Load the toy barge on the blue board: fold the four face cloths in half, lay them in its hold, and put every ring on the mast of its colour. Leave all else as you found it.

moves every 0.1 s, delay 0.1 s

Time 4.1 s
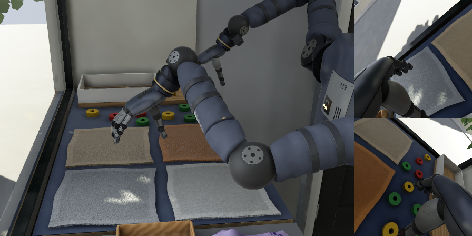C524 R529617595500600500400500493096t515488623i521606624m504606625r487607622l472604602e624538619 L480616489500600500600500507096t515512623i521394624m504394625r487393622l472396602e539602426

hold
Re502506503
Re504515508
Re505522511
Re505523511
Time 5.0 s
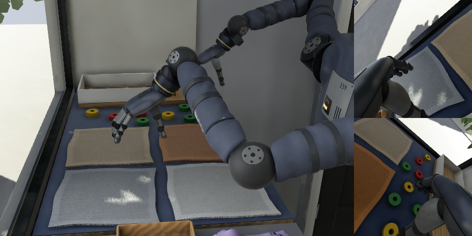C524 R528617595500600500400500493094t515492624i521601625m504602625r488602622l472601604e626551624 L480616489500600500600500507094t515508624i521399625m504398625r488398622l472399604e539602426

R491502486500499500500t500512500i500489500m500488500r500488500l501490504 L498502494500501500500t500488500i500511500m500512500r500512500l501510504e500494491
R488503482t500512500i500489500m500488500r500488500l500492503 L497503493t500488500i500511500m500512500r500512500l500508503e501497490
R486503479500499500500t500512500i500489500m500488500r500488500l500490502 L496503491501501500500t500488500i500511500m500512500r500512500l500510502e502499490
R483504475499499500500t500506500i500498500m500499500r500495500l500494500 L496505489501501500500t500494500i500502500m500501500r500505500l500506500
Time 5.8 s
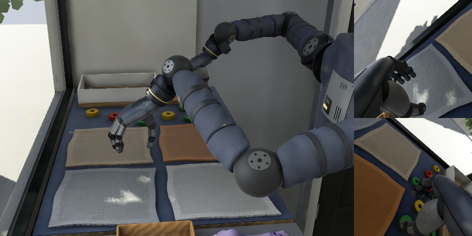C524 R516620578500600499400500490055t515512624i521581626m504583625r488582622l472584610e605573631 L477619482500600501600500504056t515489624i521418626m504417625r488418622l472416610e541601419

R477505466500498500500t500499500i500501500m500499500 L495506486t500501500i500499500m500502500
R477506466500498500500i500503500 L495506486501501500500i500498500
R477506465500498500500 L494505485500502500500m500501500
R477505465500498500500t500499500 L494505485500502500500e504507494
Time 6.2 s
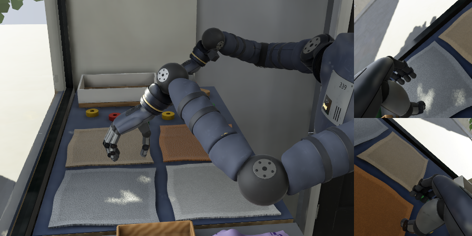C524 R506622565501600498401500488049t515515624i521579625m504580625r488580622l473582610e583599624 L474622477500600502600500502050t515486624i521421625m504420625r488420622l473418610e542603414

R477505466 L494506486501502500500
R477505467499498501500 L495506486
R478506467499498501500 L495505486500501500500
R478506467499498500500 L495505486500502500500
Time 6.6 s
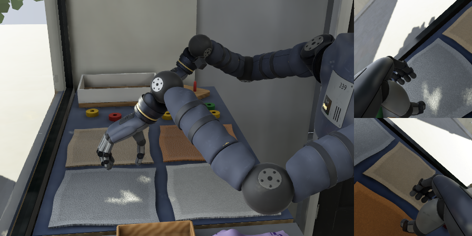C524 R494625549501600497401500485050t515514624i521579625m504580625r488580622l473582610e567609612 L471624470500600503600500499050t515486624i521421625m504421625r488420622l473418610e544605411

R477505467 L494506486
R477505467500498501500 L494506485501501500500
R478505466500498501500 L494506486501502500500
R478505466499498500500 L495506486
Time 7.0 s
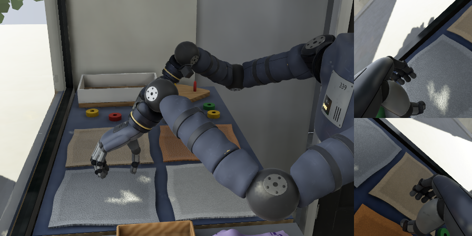C524 R484627535501600497402501482050t515514624i521579625m504580625r488580622l473582610e555613599 L468627464501600503600500496050t515486624i521421625m504421625r488420622l473418610e546606408

R477505467 L495505486500502500500
R477506468499499501500 L494505486
R478506467499498501500 L494506486501501501500
R478505467e484495471 L495506486501502500500
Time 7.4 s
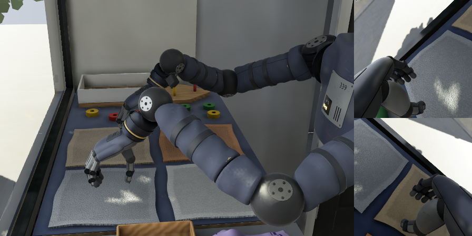C524 R475629523501600496402501480050t515514624i521579625m504580625r488580622l473582610e546614586 L466629459501600503600499494050t515486624i521421625m504421625r488420622l473418610e547607405

R478504467500498501500 L495506486501502500500
R478505469 L494505487
R481505472499499500500 L495505488500501500500
R483504477499499500500 L496504490500501500500
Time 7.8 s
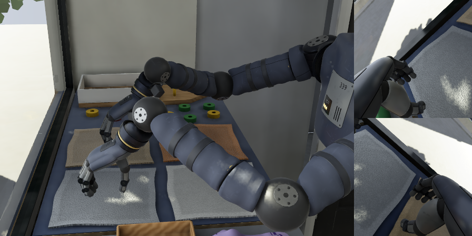C524 R464632508501600496403501477050t515514624i521579625m504580625r488580622l473582610e539612573 L463632452501600505600500492050t515486624i521421625m504421625r488420622l473418610e549608402

R486503481 L497503492
R489502484500499501500 L498502494500501500500
R492502487 L498502495
R495501492 L499501496
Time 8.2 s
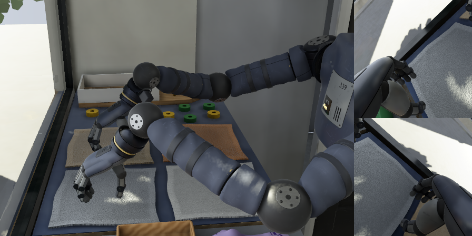C524 R458633500502600495403500476050t515514624i521579625m504580625r488580622l473582610e535610564 L461633449501600505599500490050t515486624i521421625m504421625r488420622l473418610e549608401

R498500496
hold
hold
R500500501
L500500500
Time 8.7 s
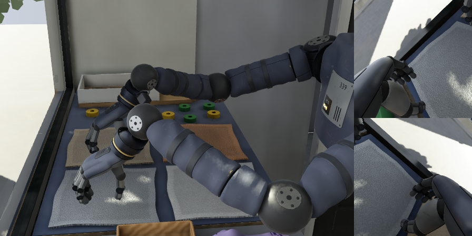C524 R458633498501600495403500476050t515514624i521579625m504580625r488580622l473582610e535609561 L461633448501600505600500490050t515486624i521421625m504421625r488420622l473418610e549608401

R500502500 L500502500
R500506500 L499507500
R499511501 L499512501
R499516501 L499516501
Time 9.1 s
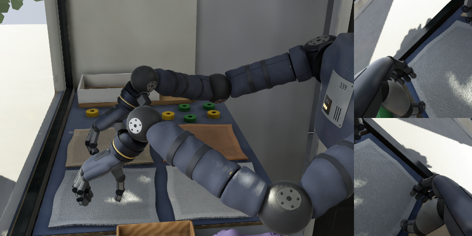C524 R457635498501600495403500476050t515514624i521579625m504580625r488580622l473582610e535610561 L461635448501600505600500490050t515486624i521421625m504421625r488420622l473418610e550608401

R499519501 L499518501
R499519501 L499519500
R499517501 L499517501
R499515500 L499515501
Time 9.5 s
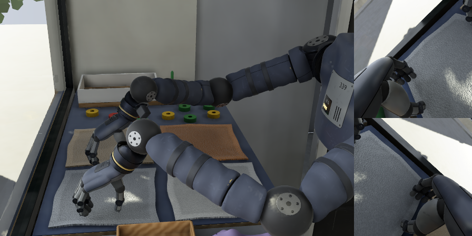C524 R457643499501600495403500476050t515514624i521579625m504580625r488580622l473582610e536613561 L460643449501600505600499490050t515486624i521421625m504421625r488420622l473418610e551612402

R500511500 L499511501
R500505500 L500506500
hold
R500500501
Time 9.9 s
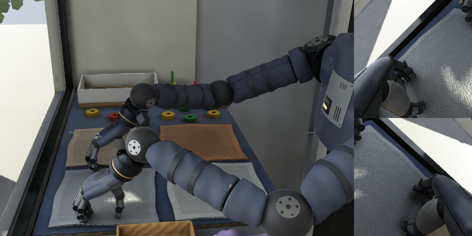C524 R456647499501600495403500476050t515514624i521579625m504580625r488580622l473582610e537615561 L460647449501600505599499490050t515486624i521421625m504421625r488420622l473418610e551614402

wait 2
R500501500 L500501500
R500502500
R500502500 L500502500
R500502500 L500502500
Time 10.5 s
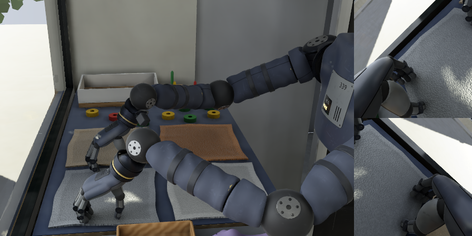C524 R456647499501600495403500476050t515514624i521579625m504580625r488580622l473582610e537615561 L460647449501600505600500490050t515486624i521421625m504421625r488420622l473418610e551614402

hold
hold
R501502500501500500500 L500502500499500500500
R501503499503500501500 L500503501497500500500
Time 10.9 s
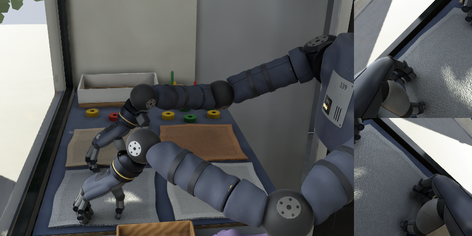C524 R456647499501600495403500476050t515514624i521579625m504579625r488580622l473582610e538615561 L460647449501600505600500490050t515486624i521421625m504421625r488420622l473418610e551614402

Lt500499500
L500502500499500500500
hold
Ri500499500 Lm500500501
Rt500504500i500496500m500496500r500496500l500498500 Lt500496500i500504500m500504500r500504500l500502500
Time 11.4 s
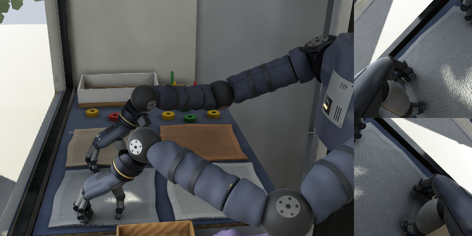C524 R457647499500600498403499476050t515515624i521580625m504580625r488580622l473582610e537615561 L460647449500600502599500490050t515486624i521421625m504421625r488420622l473418610e551614403

Rt500505500i500495500m500495500r500495500l500497500 Lt500495500i500505500m500505500r500505500l500503500
Ri500495500r500495500l500497500 Lm500505500r500505500l500503500
Rt500505500i500495500m500495500r500495500l500497500 Lt500495500i500505500m500505500r500505500l500503500
Ri500495500m500495500r500495500l500497500 Li500505500m500505500r500505500l500503500
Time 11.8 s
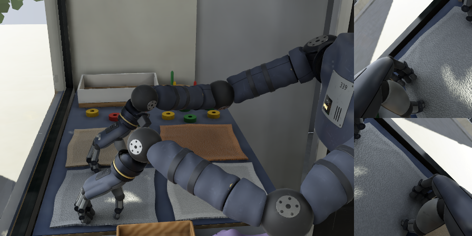C524 R457647499500600498403499476044t515517624i521575625m504576625r488574622l473579610e537615561 L460647449500600502599500490043t515483624i521425625m504424625r488425622l473421610e551614403

Rt500505500i500495500r500495500l500497500 Lt500496500i500505500m500505500r500505500l500503500
Rt500505500i500495500m500495500r500495500l500496500 Lt500495500i500505500m500505500r500505500l500504500
Rt500505500i500495500m500495500r500495500 Lt500495500i500505500m500505500r500505500
Rt500506500i500495500m500495500r500495500l500496500 Lt500494500i500505500m500505500r500505500l500504500
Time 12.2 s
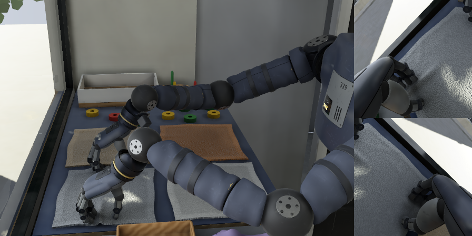C524 R457647499500600498403500476036t515519625i521570626m504571625r488568622l472574610e537615561 L460647449500600502599500490034t515479625i521430626m504429626r488432622l472426610e551614403

Rt500506500i500494500m500495500r500495500l500496500 Lt500494500i500506500m500506500r500505500l500504500
Rt500507500i500494500m500495500r500495500l500496500 Lt500494500i500506500m500506500r500505500l500504500
Rt500507500i500494500m500495500r500494500l500495500 Lt500493500i500506500m500506500r500505500l500505500
Rt500508499i500493499m500495500r500494500l500495500 Lt500493499i500507499m500506499r500505500l500505500
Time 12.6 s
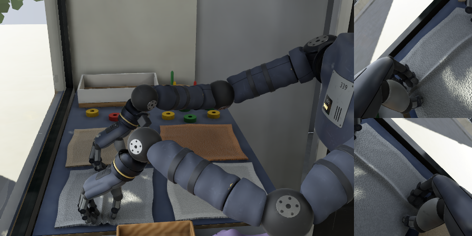C524 R457647499500600498403500476027t515523625i521564626m504566625r488561622l472569610e537615561 L460647449500600502599500490023t515474625i521436626m504435626r488438622l472431610e551614403

Rt500509499i500493499m500495500r500494500l500494500 Lt500493499i500507499m500506499r500505500l500506500
Rt501508499i500493500m500495500r500494500l500494500 Lt500494500i500506500m500506500r500505500l500506500
Rt501507500i500495500m500494500r500494500l500494500 Lt500495500i500505500m500505500r500505500l500506500
R499503501t500507500i500494500m500494500r500494500l500494500 Lt500494500i500506500m500505500r500506500l500506500
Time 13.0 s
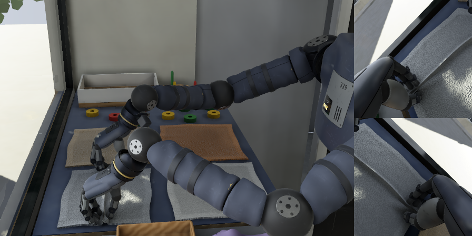C524 R457647499500600498403500475016t515529625i521558626m504562626r488554622l472563610e537615561 L460647449500600502599500490012t515468625i521442626m504441626r488444622l472437610e551614403

Rt500507499i500493499m500494499r500494499l500494500 Lt500493499i500507499m500506499r500506500l500506500
Rt500504499i500492499m500493499l501494500 Lt500492499i500508498m500506499r500506500l500506500
Ri500492498m500493499l501494499 Li499506498m500506499l501506499
Ri499497499m500494499l500494499 Lt500496499i499503499m500506500l501506499
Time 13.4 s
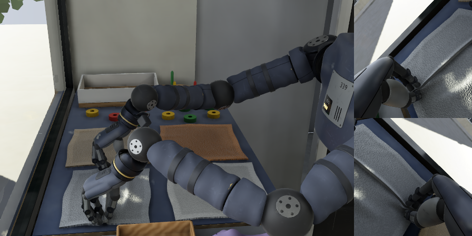C524 R457647499500600498403499475006t515532625i522553626m504555626r487547621l472554610e537615561 L460647449500600502599500490004t515466626i522446626m504446626r487452622l472446610e551614403

Rm500494499 Lm500506499
Rm500494499l500498500 Lt501489497i499506498m500503498l500502500
Rt500511497i500494498m500497498 Lt502477493i499511496m500505497
Rt502523493i499488496m500495497 Lt504467486i499517493m500508495
Rt503532487i498483492m501492495 Lt504465484i498519492m501509495
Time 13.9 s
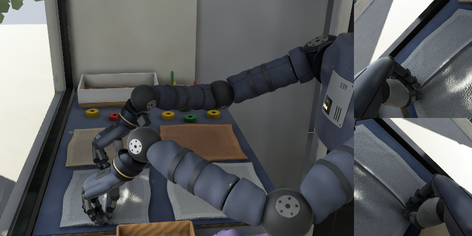C524 R456647499500600498403499475004t515532625i521551626m504551626r487547621l472549609e537615561 L460647449500600502599500490002t514464625i521446626m504447626r488453622l472451609e551614403

Rt503534485i498481491
Rt503532486 Li493516493
hold
Li492514493
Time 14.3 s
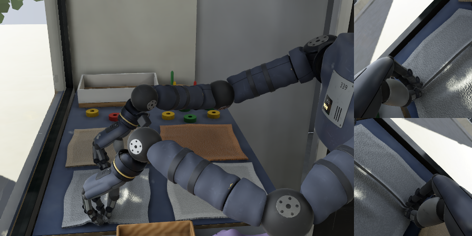C524 R457647499500600498403499476002t515535625i520552626m505551626r487547621l472549609e537615561 L460647449500600502600500490000t517462625i528449626m505448626r488453622l472451609e551614403

Ri499480491m500491495
Li493515493
Li496518492
R499503501t503532486
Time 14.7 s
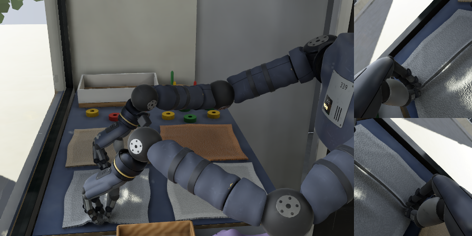C524 R457647499500600498403499475001t515535625i521552626m504551626r487547621l472549609e537615561 L460647449500600502599500490000t515461625i524447626m505447626r488453622l472451609e551614403

R499501501 L499500499
R499498501 L499497498
R499493501 L499493498
R499487501 L500488498e498491496
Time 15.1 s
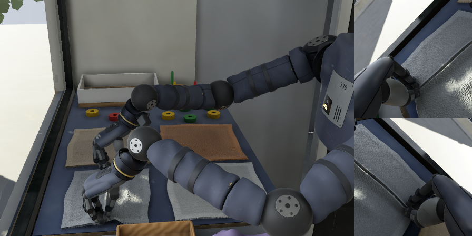C524 R457647499500600498403500476001t515535625i521552626m504551626r487547621l472549609e537615561 L460647450500600502599500490000t513460625i519446626m504448625r488453622l472451609e551614403

R500482501i498479490 L500482498
R500479501 L500479499
R500479501 L500479499
R499479501 L500479499
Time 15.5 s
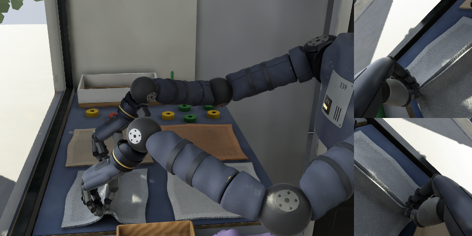C524 R457641499500600498403500476001t516535625i522552626m504551626r487547621l472549609e536612560 L460641449500600502599500490000t513460625i519446626m504448625r488453622l472451609e550610402

R500479500 L500479499
R500479500 L500479500500499500500
R500478500e495486501 L501479500m501510495
R501479501 L501479500
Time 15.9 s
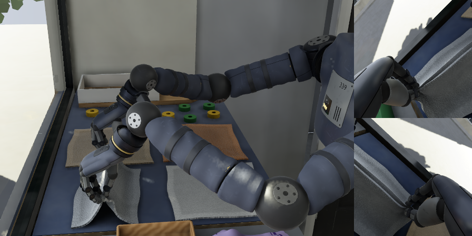C524 R457632498500600498403500476001t516535625i522552626m504551626r487547621l472549609e534609560 L460632450500600502600500490000t513461625i519446626m504447626r488453622l472451609e548606402

R501480501 L500479500500499500500
R501480500 L501480500
R501479500 L501480500
R501480500 L501480500499499500500
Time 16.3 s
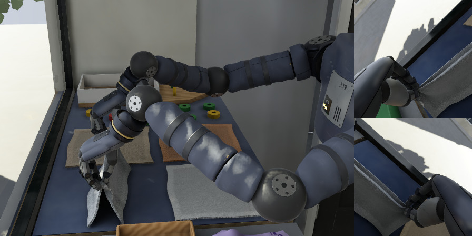C524 R457625499500600498403500476001t516535625i522552626m504551626r487547621l472549609e533604560 L460625450500600502600500492000t513461625i519446626m504447626r488453622l472451609e547603403

R501480500 L501480500
R501480500 L502480500500499500500
R501482500 L502482500
R501485500 L501485500
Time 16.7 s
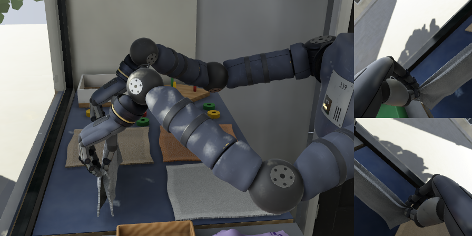C524 R457615498500600498403500476001t516535625i522552626m504551626r487547621l472549609e531599559 L461615450500600502600500493000t513461625i519446626m504447626r488453622l472451609e545598403

R501490500 L500489500
R501493501 L500492500
R501496501
L501499500
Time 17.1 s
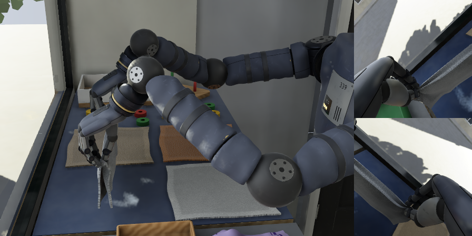C524 R458610498500600498403500476001t516535625i522552626m504551626r487547621l472549609e531597559 L461610450500600502600500493000t513461625i518446626m504447626r488453622l472451609e544596404

hold
hold
hold
hold
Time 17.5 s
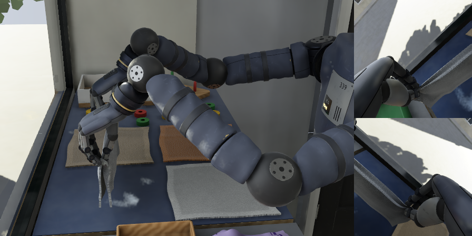C524 R458610498500600498403500476001t516535625i522552626m504551626r487547621l472549609e531597559 L461610450500600502600500493000t513461625i518446626m504447626r488453622l472451609e544596404

hold
hold
hold
hold
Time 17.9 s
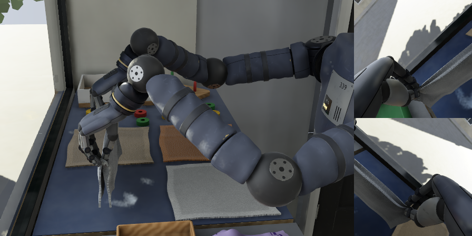C524 R458610499500600498403500476001t516535625i522552626m504551626r487547621l472549609e531597559 L461610450500600502600500493000t513461625i518446626m504447626r488453622l472451609e544596404

hold
hold
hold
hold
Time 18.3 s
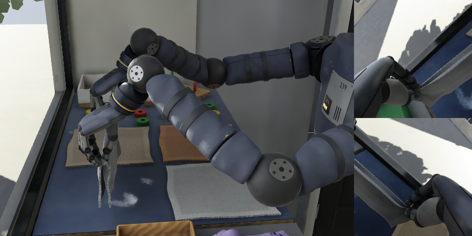C524 R458610499500600498403500476001t516535625i522552626m504551626r487547621l472549609e531597559 L461610450500600502600500493000t513461625i518446626m504447626r488453622l472451609e544596404

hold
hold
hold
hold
